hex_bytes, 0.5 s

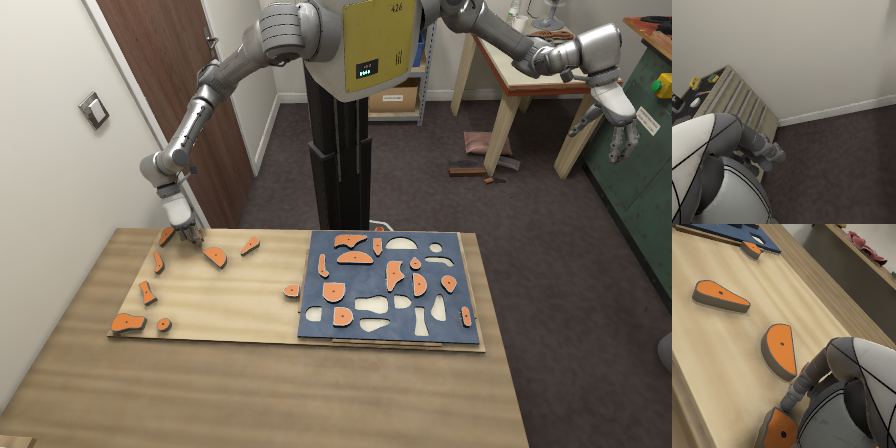R -482 824 689, 0 100 0, 44 0 -90, 32, tips 13 17 134, 16 84 136, 7 47 80, -11 43 71. L 621 574 732, 0 100 0, -51 0 86, 104, tips 9 10 133, 25 -112 135, 6 -113 135, -11 -113 131. Base. Camera 1737, -4 75 65, 100 6 0

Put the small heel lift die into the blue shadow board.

800800800800800800CFC80785D7F58017797F58018017E87F68007F2800800800800800800000800800800800800800800800800800800800800800800
